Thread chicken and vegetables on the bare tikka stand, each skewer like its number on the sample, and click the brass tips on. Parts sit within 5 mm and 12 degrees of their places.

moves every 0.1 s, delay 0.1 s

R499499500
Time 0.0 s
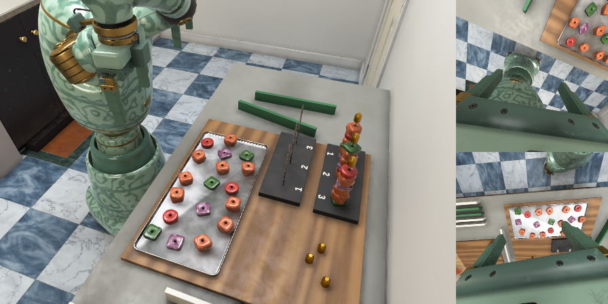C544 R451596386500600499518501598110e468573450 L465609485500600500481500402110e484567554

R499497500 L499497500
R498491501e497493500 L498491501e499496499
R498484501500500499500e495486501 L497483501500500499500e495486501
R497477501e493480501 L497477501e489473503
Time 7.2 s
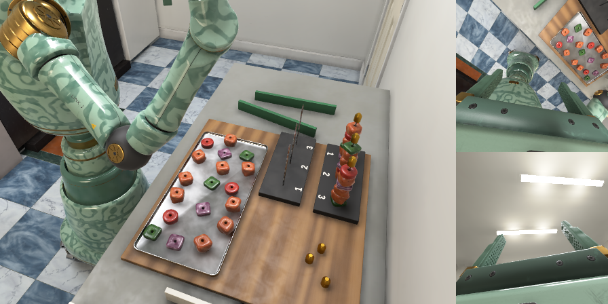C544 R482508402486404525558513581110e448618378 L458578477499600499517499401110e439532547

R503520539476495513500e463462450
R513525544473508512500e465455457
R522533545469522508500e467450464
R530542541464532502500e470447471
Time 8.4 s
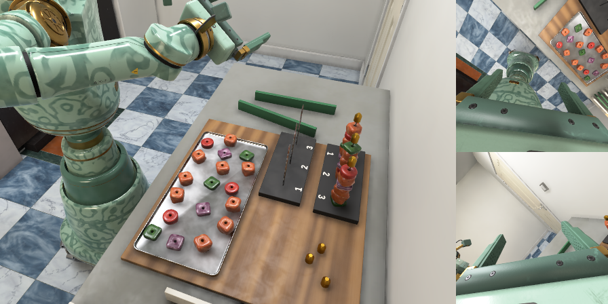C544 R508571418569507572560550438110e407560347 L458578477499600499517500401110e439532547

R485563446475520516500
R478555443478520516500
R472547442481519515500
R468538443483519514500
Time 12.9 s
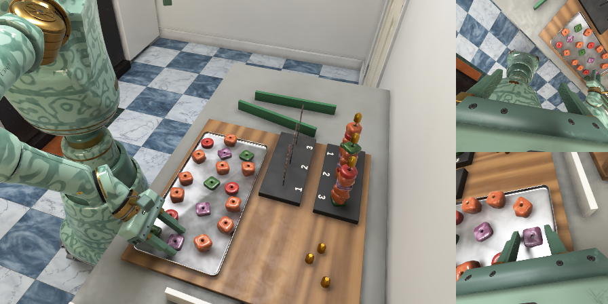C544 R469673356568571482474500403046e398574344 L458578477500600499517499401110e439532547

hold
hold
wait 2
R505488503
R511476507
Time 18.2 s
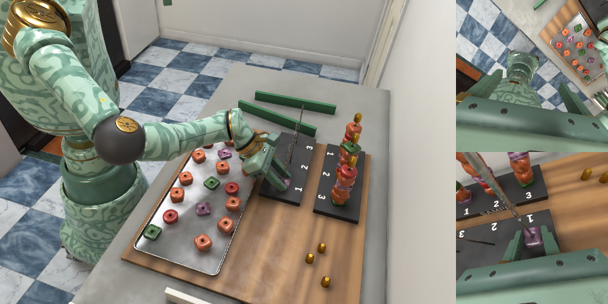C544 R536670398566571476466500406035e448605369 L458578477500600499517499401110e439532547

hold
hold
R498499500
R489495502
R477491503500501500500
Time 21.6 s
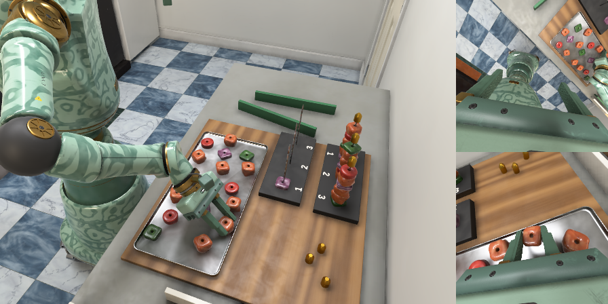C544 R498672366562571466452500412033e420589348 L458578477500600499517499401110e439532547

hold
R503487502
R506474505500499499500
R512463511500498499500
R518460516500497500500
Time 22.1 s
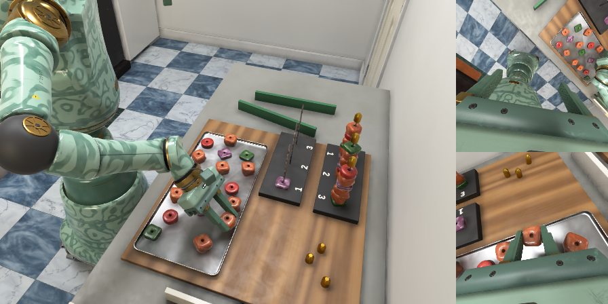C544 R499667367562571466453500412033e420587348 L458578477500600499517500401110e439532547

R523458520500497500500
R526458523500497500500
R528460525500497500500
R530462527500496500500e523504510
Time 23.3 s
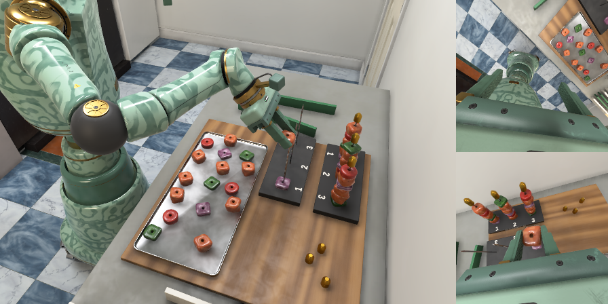C544 R535630397566571475465500406033e445591362 L458578477500600499517500401110e439532547

hold
hold
hold
hold
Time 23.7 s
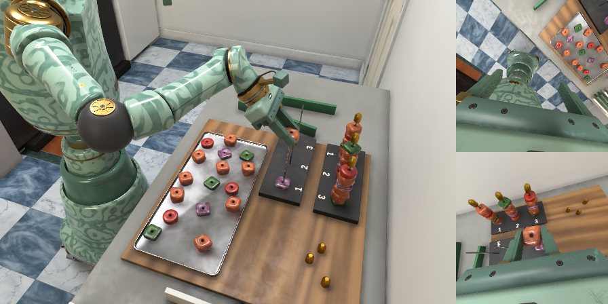C544 R536630398566571475465500406033e446591363 L458578477500600499517500401110e439532547

R500502500
R500505499
R500508499
R500510500
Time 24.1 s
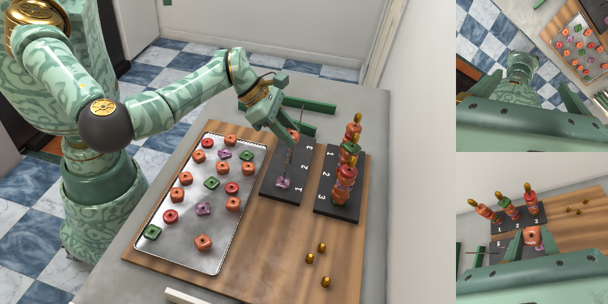C544 R536631398567571475465500406033e446592363 L458578477500600499517499401110e439532547

R499514501
R499518500
R499525500
R499532501
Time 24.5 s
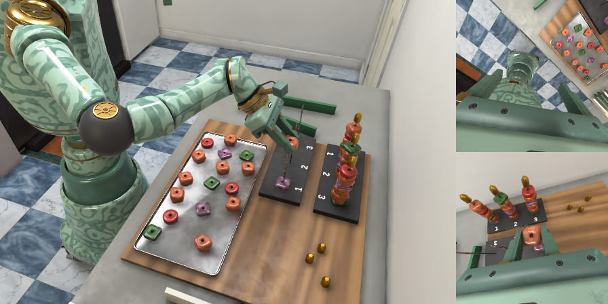C544 R536637398566571475465500406033e446594363 L458578477500600499517499401110e439532547

R500538501
R500542500
R499544500
R498542500
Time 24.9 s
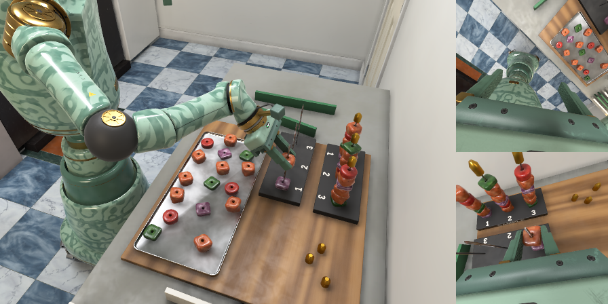C544 R536652398566571475465500406033e446599366 L458578477500600499517499401110e439532547

R498530500
R499518500
R500506501
R499502501
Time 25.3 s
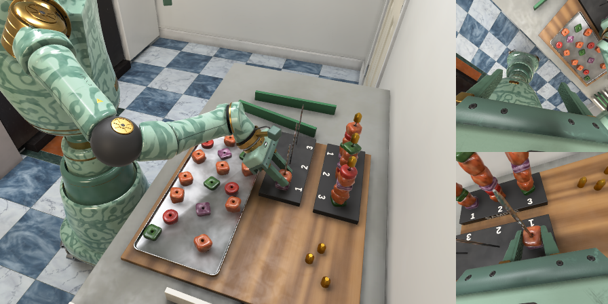C544 R536666398567570475465500406033e447605368 L458578477500600499517499401110e439532547

hold
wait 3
R500498500
hold
R500498500
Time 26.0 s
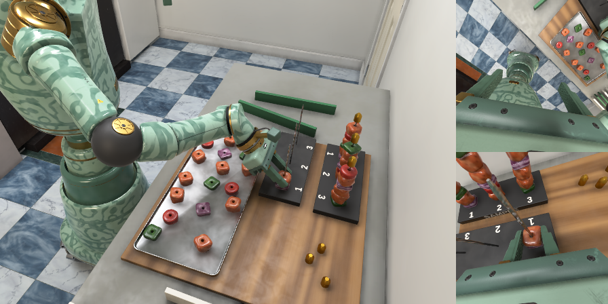C544 R536666398567570475465500406033e447605368 L458578477500600499517499401110e439532547

hold
hold
hold
R499499500500500500511
hold
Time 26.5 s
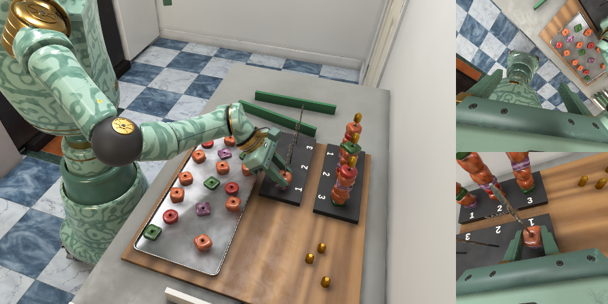C544 R536666398567570475465500406034e447605368 L458578477500600499517499401110e439532547

hold
R500500500
R496497502
R488491507
R480488514500503500500
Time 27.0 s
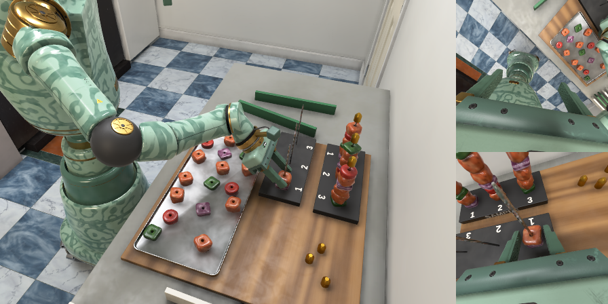C544 R535665399567570475465500406044e446605368 L458578477499600499517499401110e439532547

R476489521500507500500e503500503
R475494529500510501504e509506512
R476500536500511501500e514513521
R476504539500511500500
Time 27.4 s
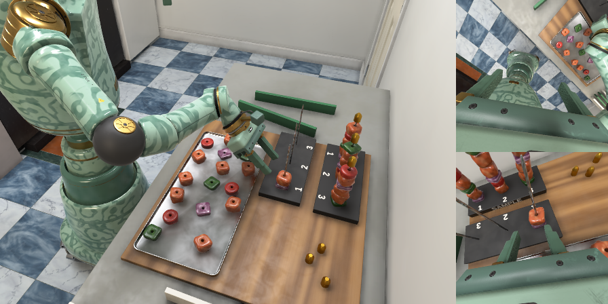C544 R526661408564571469456500410048e447605369 L458578477500600499517500401110e439532547

R476505538500512500500
R478504534500511500500
R480502530500509500500
R485501521500506500500
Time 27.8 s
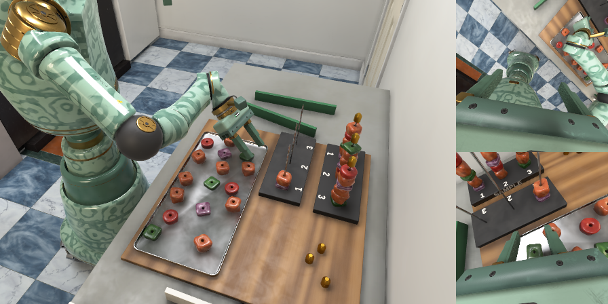C544 R517663424558571460443501418048e453613380 L458578477500600499517500401110e439532547

hold
R498500502500501501500
hold
hold
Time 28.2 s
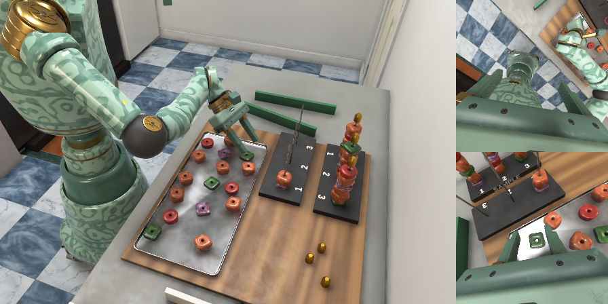C544 R514664428556571458440500420048e454616385 L458578477500600499517500401110e439532547

hold
hold
hold
R499501499
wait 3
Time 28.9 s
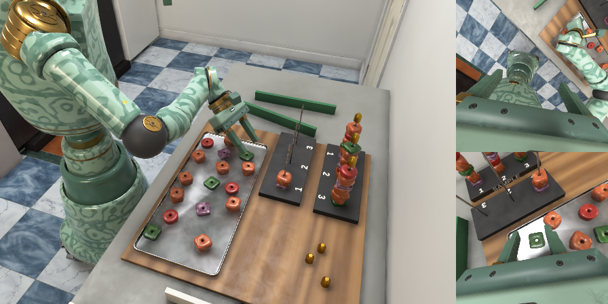C544 R514664427556571458440500420048e454617385 L458578477500600499517499401110e439532547

R499510500
R498520500499499500500
R498522500
R499517500500499500500
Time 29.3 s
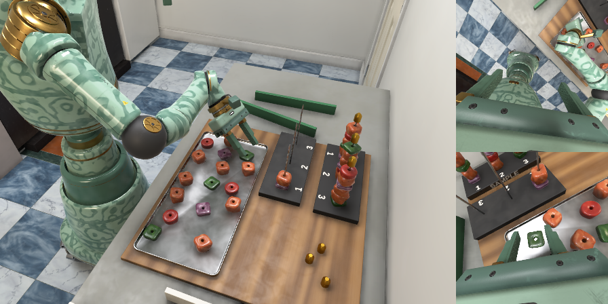C544 R514668427556571457440500420048e454618386 L458578477500600499517499401110e439532547

R499510500
hold
R500500500
R500499500500500500485
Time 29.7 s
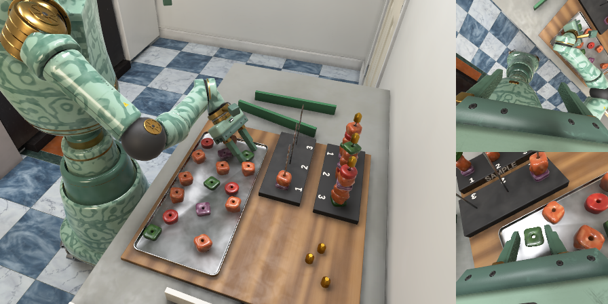C544 R513673427557571458441500420048e453619387 L458578477500600499517499401110e439532547

hold
hold
hold
hold
hold
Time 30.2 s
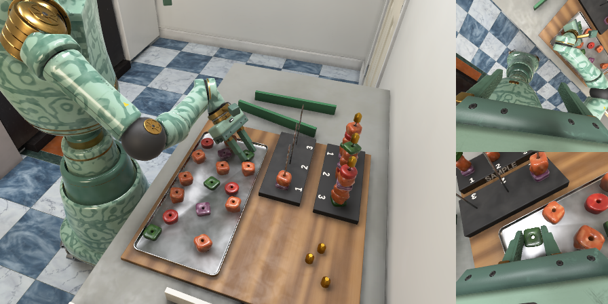C544 R514673427557571458441500420035e453619387 L458578477500600499517499401110e439532547

R500488499
R501476498500499499500
R504465495500497499500
R506460492500495500500
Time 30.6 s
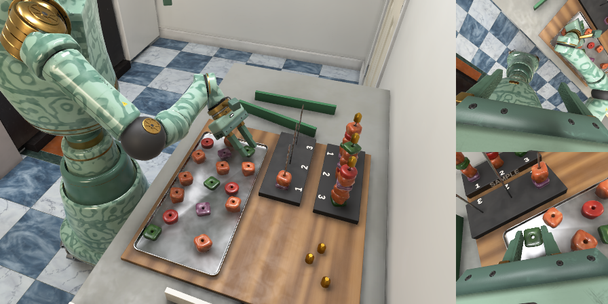C544 R514667427558570459442500419035e453618385 L458578477500600499517499401110e439532547

R510457487500494500500
R513457483500493500500
R517458479500493500500
R519461476500493500500
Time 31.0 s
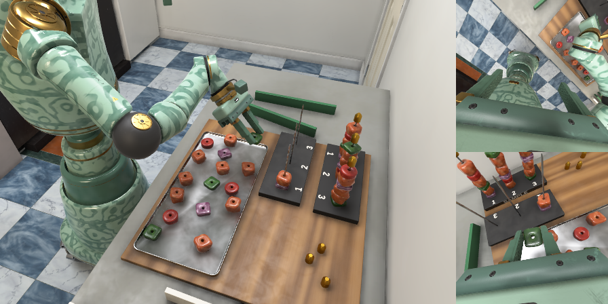C544 R518649421561571464449500414035e453609377 L458578477500600499517499401110e439532547

R522464473500493500500
R523468471500492499500
R524474469499493499500
R524480469499494499500
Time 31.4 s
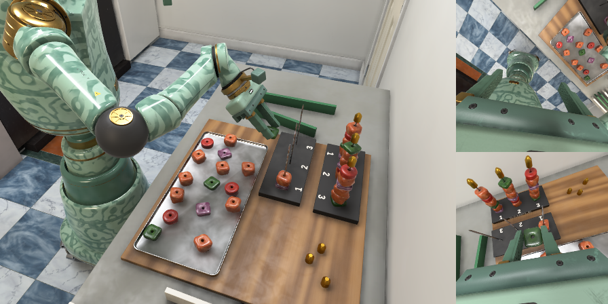C544 R527635410564571471458500409035e450600369 L458578477500600499517499401110e439532547

R522487472500495500500
R518493477500495500500
R510497487
hold
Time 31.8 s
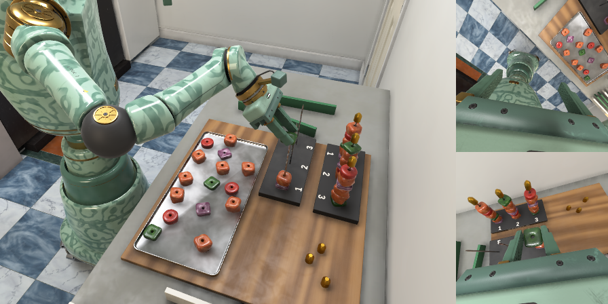C544 R536631399566571475465500406035e446595364 L458578477500600499517499401110e439532547

hold
hold
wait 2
R499503499
R500506499
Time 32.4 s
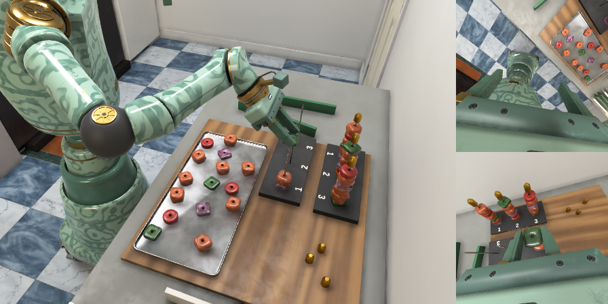C544 R536631398566571475465500406035e446595364 L458578477500600499517500401110e439532547

R500509499
R500510500
R499513500
R499518501e499502500
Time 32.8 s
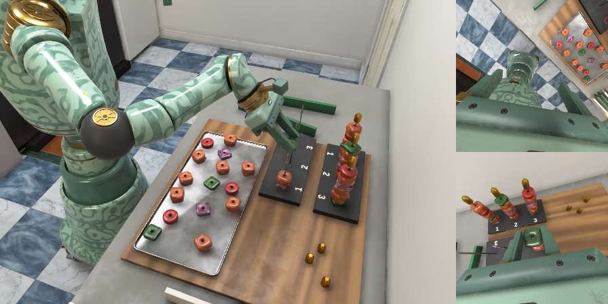C544 R536635398566571475465500406035e446596364 L458578477500600499517499401110e439532547

R499526501
R500531500
R499532500
R499530501
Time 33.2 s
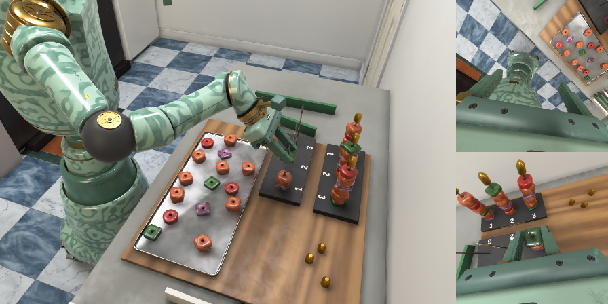C544 R536646398566571475465500406035e446599365 L458578477500600499517499401110e439532547

R499529501
R499527500
R499521500
R499514500
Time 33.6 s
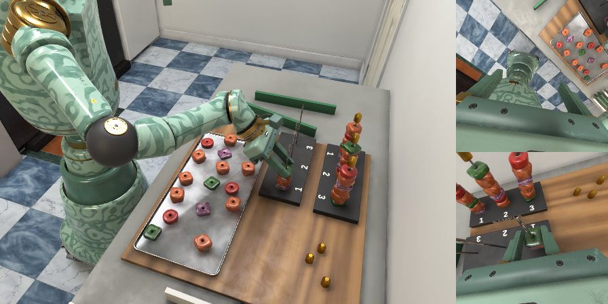C544 R536658398566571475465499406035e445603366 L458578477500600499517499401110e439532547

R499507500
hold
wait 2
R500500500501500500511
hold
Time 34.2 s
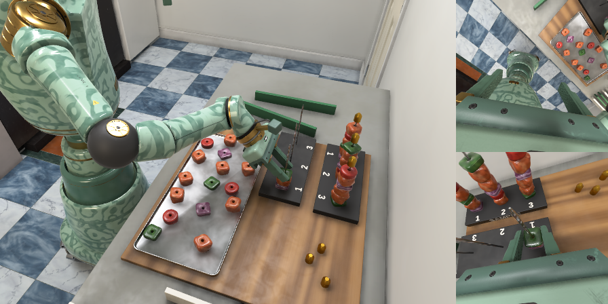C544 R536660398567570475465500406035e445605367 L458578477500600499517499401110e439532547

hold
hold
hold
hold
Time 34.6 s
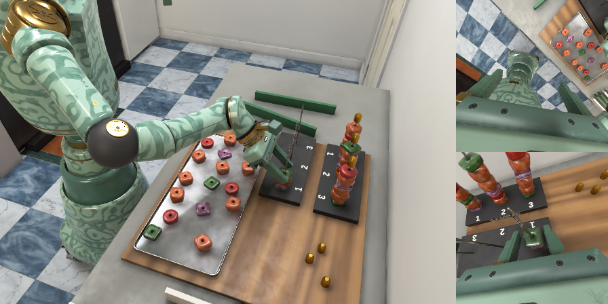C544 R536661398566571476465500406046e445605367 L458578477500600499517499401110e439532547

R495496503
R488490508
R481485512500496500500
R476481516500490500500
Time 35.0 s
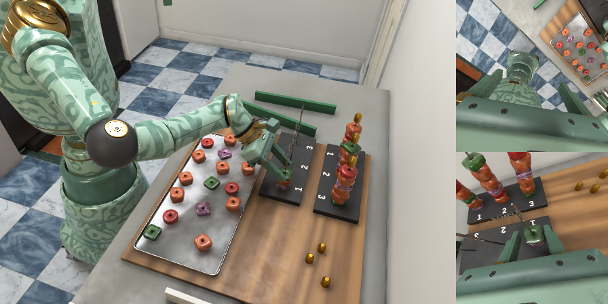C544 R534659399567571476465500406046e445604366 L458578477499600499517500401110e439532547

R471482519500486500500
R467484523500484500500
R468496522500484500500
R472513519500484500500
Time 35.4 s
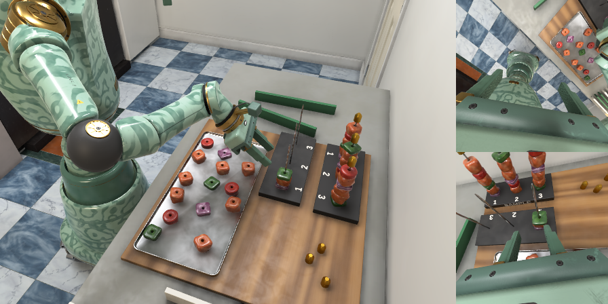C544 R523652407570570487482500402046e439600360 L458578477499600499517499401110e439532547

R480526514500485500500
R489530508500486500500
R495523504500490500500
R498511501
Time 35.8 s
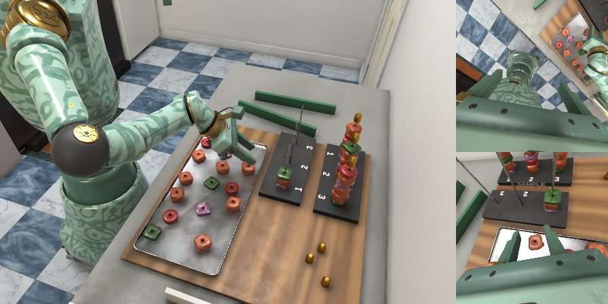C544 R514660414571570502503500400046e434600357 L458578477499600499517499401110e439532547

hold
hold
hold
R500510500500501500500
